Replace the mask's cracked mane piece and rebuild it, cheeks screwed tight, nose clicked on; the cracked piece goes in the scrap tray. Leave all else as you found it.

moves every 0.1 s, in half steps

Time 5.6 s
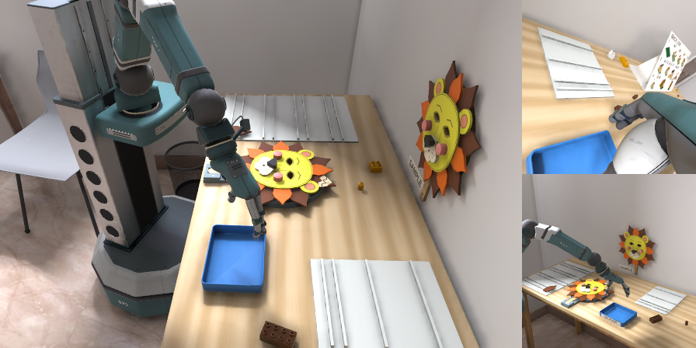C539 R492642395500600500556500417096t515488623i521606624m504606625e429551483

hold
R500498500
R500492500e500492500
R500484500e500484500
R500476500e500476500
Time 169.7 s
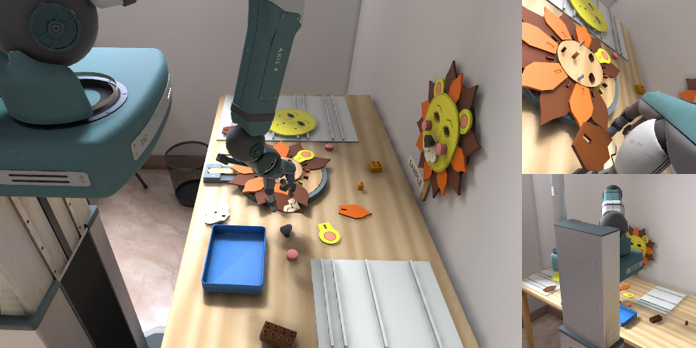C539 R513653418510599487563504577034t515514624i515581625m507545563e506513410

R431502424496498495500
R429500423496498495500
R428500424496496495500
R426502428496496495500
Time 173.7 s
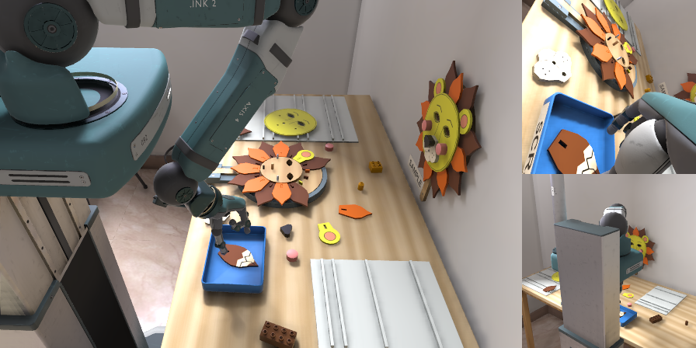C539 R486656391517597482560504580041t516508624i515585625m507543570e510534407

R500478500
hold
hold
hold
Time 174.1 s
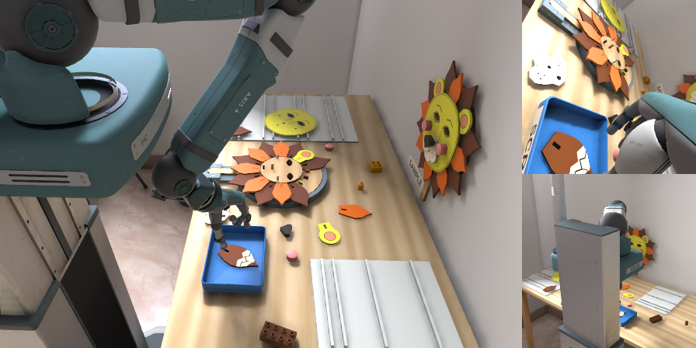C539 R486653391517597482560504580041t515508624i515585625m507543574e510532407

R515500522502496501500t500497500i500503500
R530500545502494501500
R541500569502490501500
R545500583502488501500
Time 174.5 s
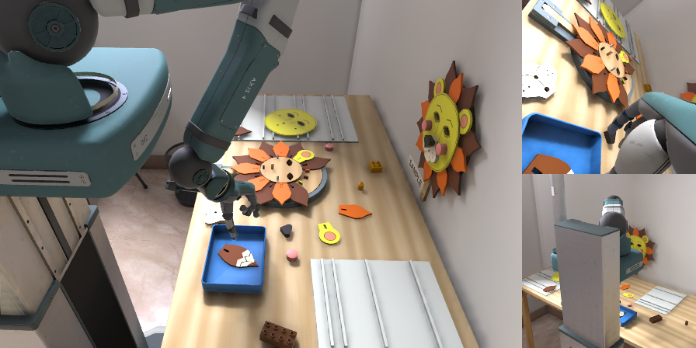C539 R493653401517597484556504583045t515505624i515588625m507543574e508525411

R544500596503486502500
R538498602503486502500
R533498608503486502500
R527498610503486502500
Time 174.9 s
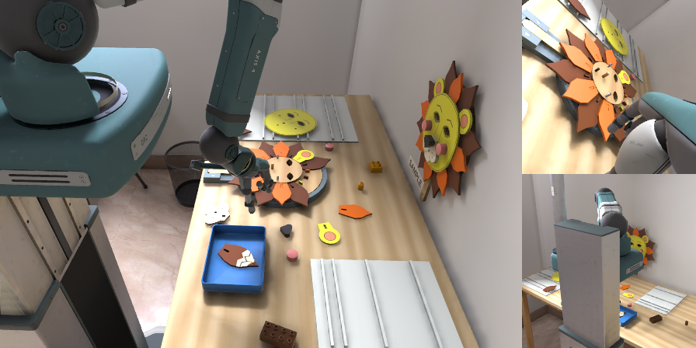C539 R501653423517598488547503588045t515505624i515588625m507543574e500516418

R520500610503486502500
R513500611502486504500
R506500611502486504500
R501498611503488502500
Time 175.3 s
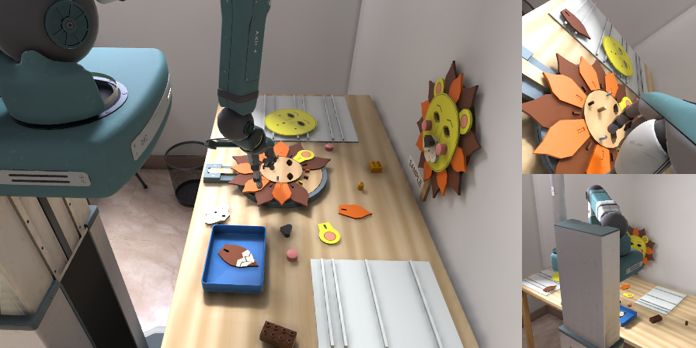C539 R503653446516598490538503592045t515505624i515588625m507543574e491512425

R494498612503488502500
R489498611503486502500
R482500612502486504500
R476500611502488504500
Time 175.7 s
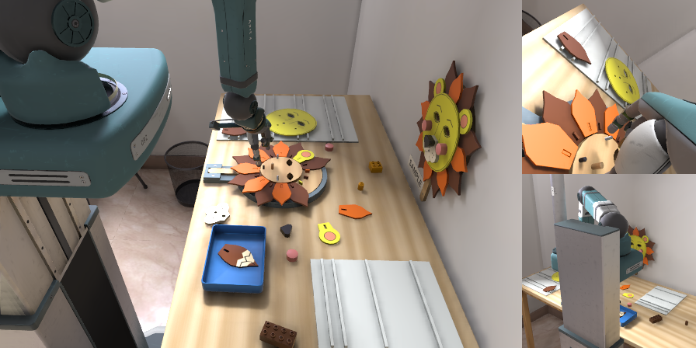C539 R501653469515599493530502595045t515505624i515588625m507543574e482513431

R473498609503488502500
R469498607503488502500
R463500605502488504500
R457500604502488504500
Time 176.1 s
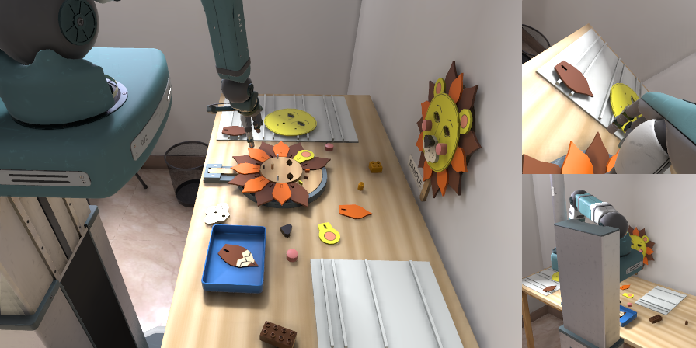C539 R495653491514599496521501598045t515505624i515588625m507543574e474516436

R453498602503488502500
R450498600503488502500
R446500598501488503500
R445502593501490503500
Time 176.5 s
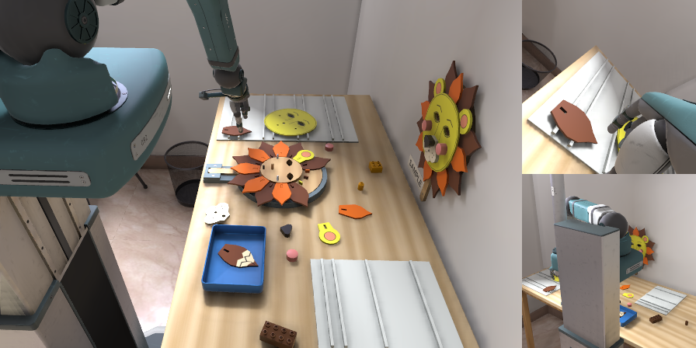C539 R484653512512599497513501599045t515505624i515588625m507543574e466523440

R450512575502492501500
R461526552502494501500
R478538527502496501500
R490542510
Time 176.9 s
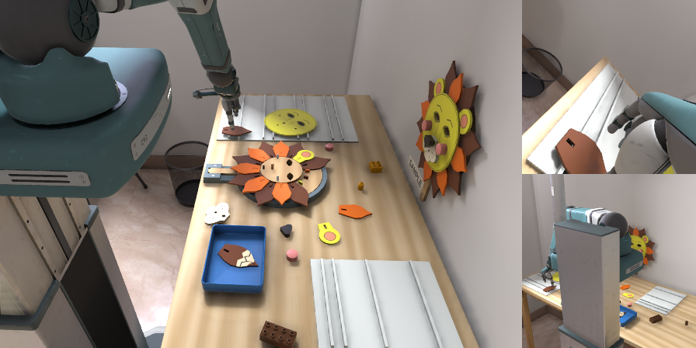C539 R478658521511599498509501600045t515505624i515588625m507543574e460534442

R499528502
hold
hold
hold
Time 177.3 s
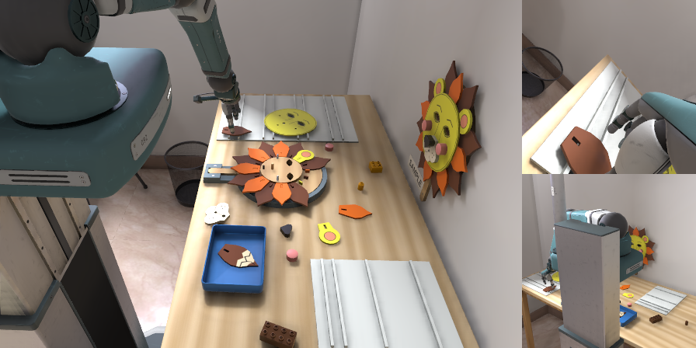C539 R478661521512599499509500600045t515505624i515588625m507543574e460538442

R498508499
R498516499
R499522497
R499520497
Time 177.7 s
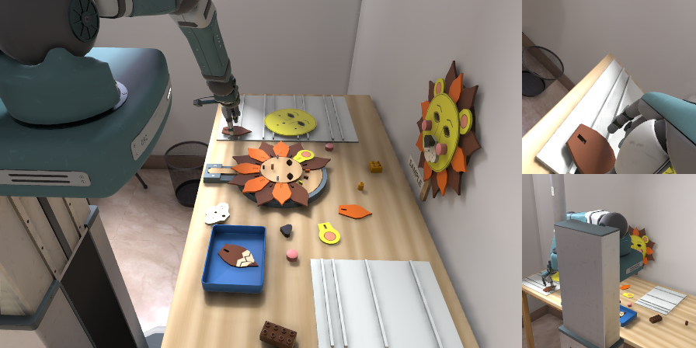C539 R478665521511599499509500600045t515505624i515588625m507543574e460541442

R498518499
R498514499
R500508500
hold
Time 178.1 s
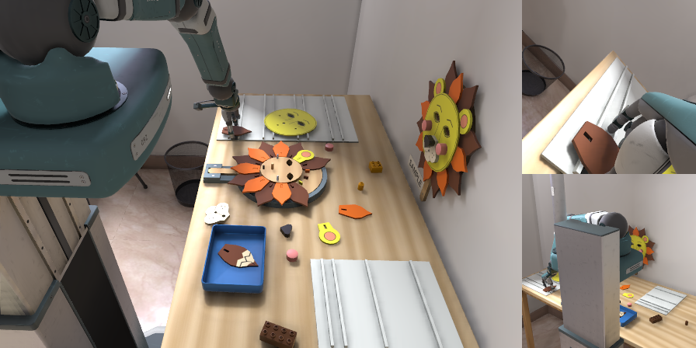C539 R477667521511599499509500600045t515505624i515588625m507543574e460544441

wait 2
Rt500505500i500494500
hold
Ri500494500
Rt500504500i500495500
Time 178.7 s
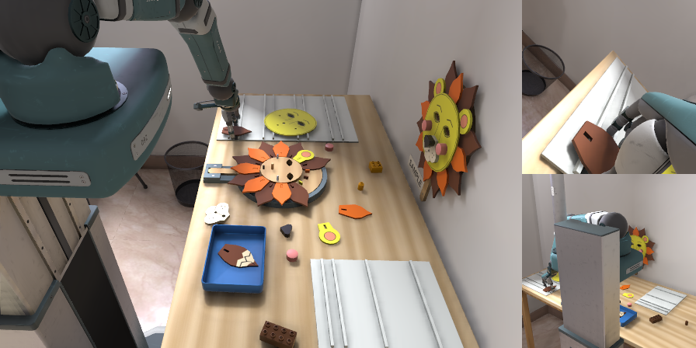C539 R477667521511599499509500600038t515510624i515583625m507543574e460544441

Rt500504500i500495500
Ri500495500
Rt500501500i500498500
Rt501506500i501494500m500500498
Rt501510499i501490499m500500497
Rm500500497
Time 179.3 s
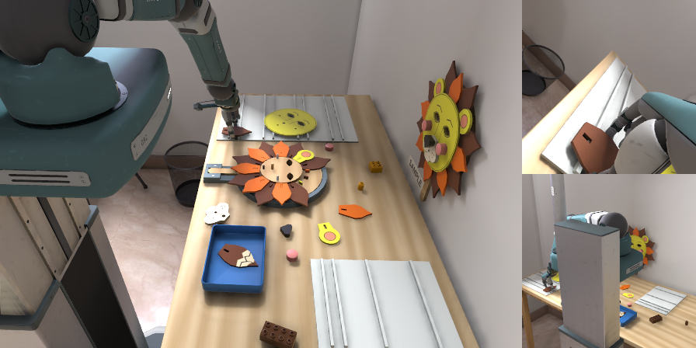C539 R477667521511599499509500600035t515511624i515579625m507543572e460544441

R500494500t501512499i501489499m500500497
R500484500m500500497
R500472500t500511499m500500497
R500464500m500500497
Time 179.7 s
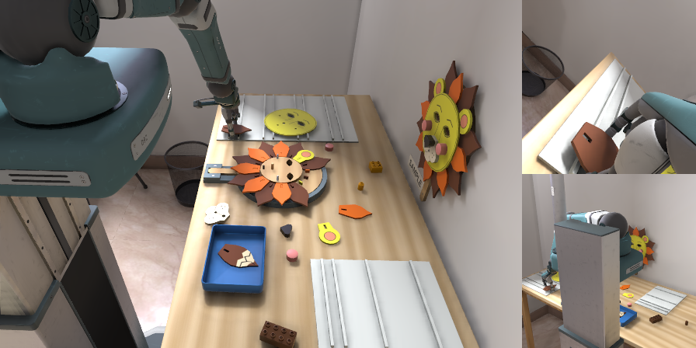C539 R477664521511599499509500600034t515512624i515579625m507543568e460541442

R500468500
Rm500500497
R501496498
hold
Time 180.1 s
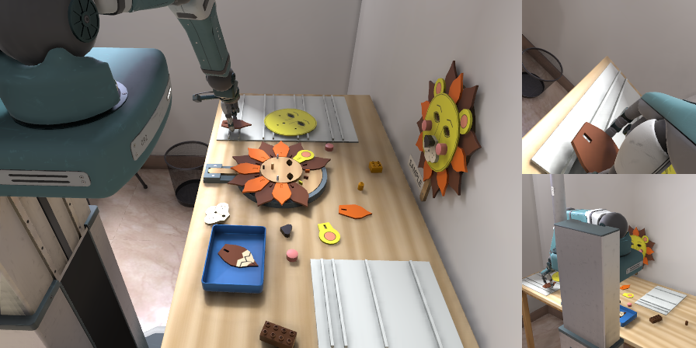C539 R477660521511599499509500600034t515512624i515579626m507543565e460536442

Rm500501498
R501486498500502500500
R505464496
R522458485
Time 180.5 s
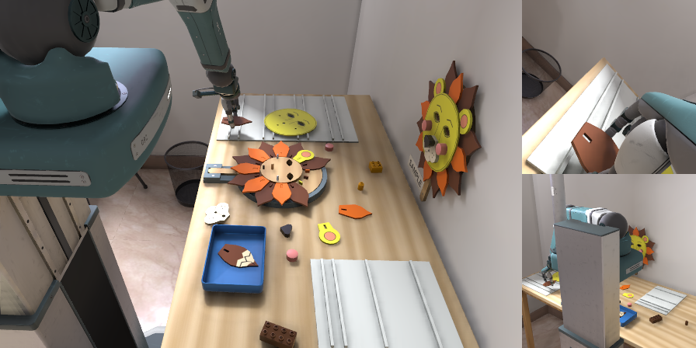C539 R478657521511599499510500600034t515512624i515579626m507544563e460533442

R550470469499506497500
R571486453500508496500
R581496443500510496500
R582500436499510495500
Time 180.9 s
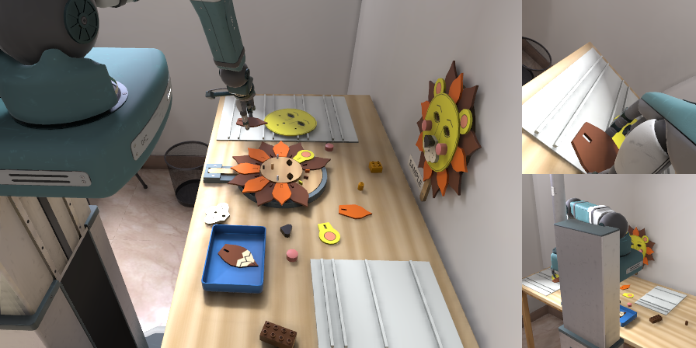C539 R493653511514599498516499599034t515512624i515579626m507544563e467526440

R583498435499510495500
R581500431499510495500
R578500427499510495500
R575500425499510493500
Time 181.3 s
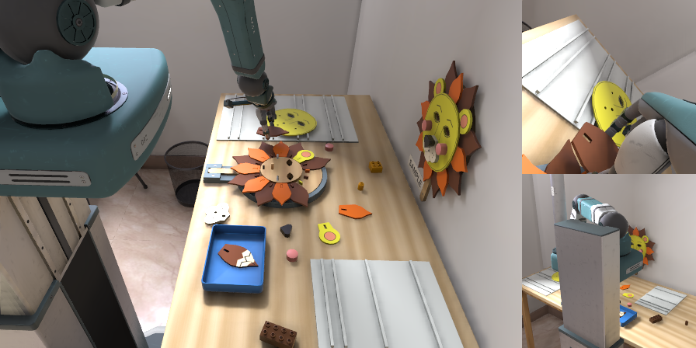C539 R509653496518598496523499597034t515512624i515579626m507544563e477522435

R572500422499510493500
R569500420497510494500
R568500417497512494500
R565500415497512494500
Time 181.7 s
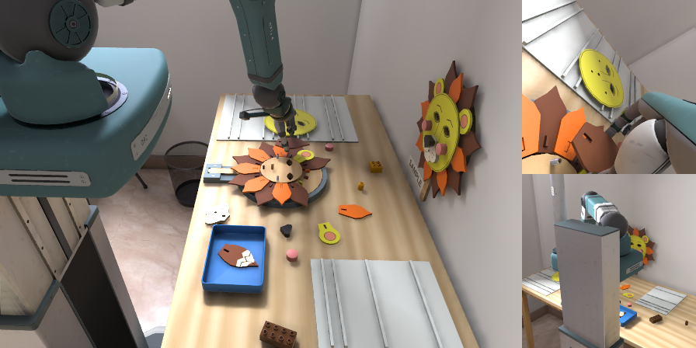C539 R523653480522597494531499595034t515512624i515579626m507544563e487519430

R559500412497512494500
R556500410497512494500
R554500409497512494500
R546506416497510494500
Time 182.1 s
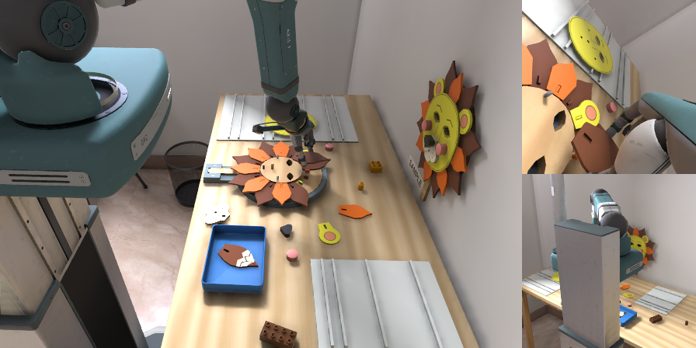C539 R534653462526596490538500592034t515512624i515579626m507544563e496517422

R535514430496508495500
R523526451497506498500
R513534477
R504530493
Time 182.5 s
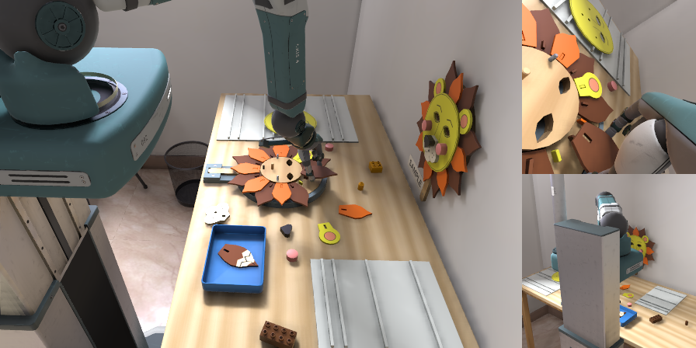C539 R538659454527596487541501591034t515512624i515579626m507544563e500520418

R501516498
R501504498t501511499m500501499
hold
hold
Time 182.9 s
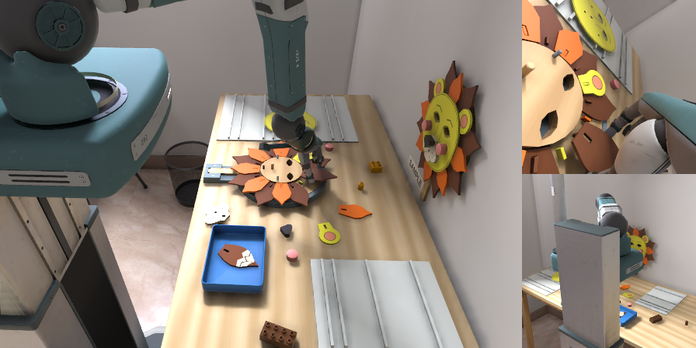C539 R538660454527596487541500591035t515512624i515579626m507545562e501523418

R498502503503500499500
R497504505503502499500
R498506503503502499500
R501506503
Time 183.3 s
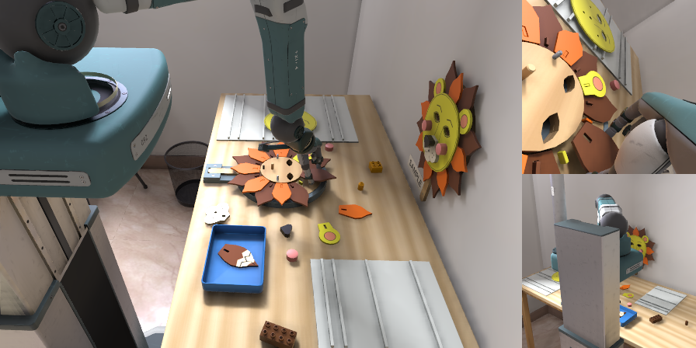C539 R537661454527596489542499591035t515512624i515579626m507545562e501524419

R500506500
R500506500
R499504497
hold
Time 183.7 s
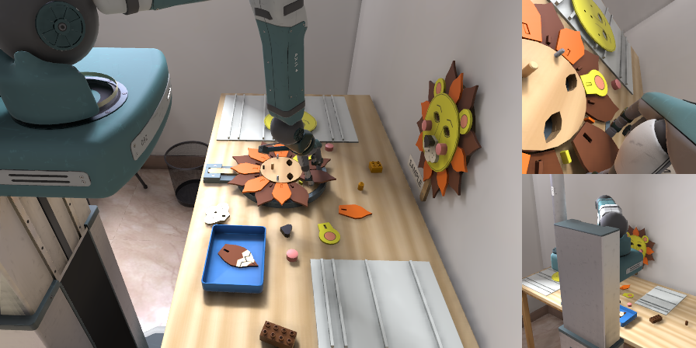C539 R538662454527596489542499591035t515512624i515579626m507545562e501525419

hold
R500502500
R501502503
hold
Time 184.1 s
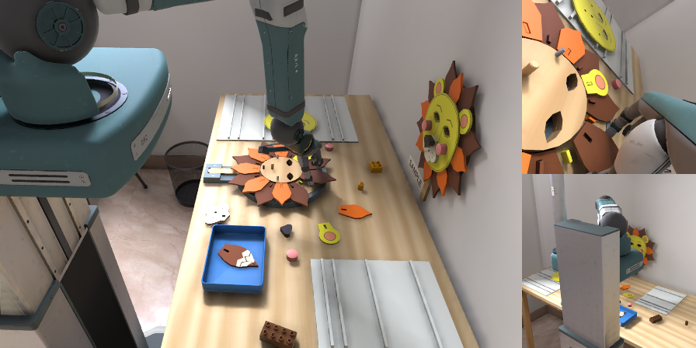C539 R538662454527596489542499591035t515512624i515579626m507545562e501525419

R501500503
R501500503500500500500
R500500500
R499500497
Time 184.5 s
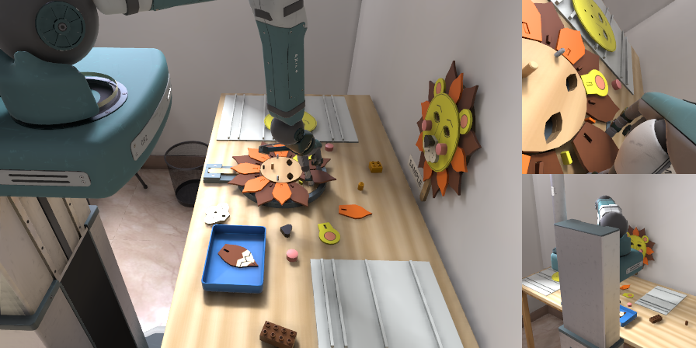C539 R538662455527596489542499591035t515512624i516579626m507545562e501525419

R500502496
hold
R501502498
hold
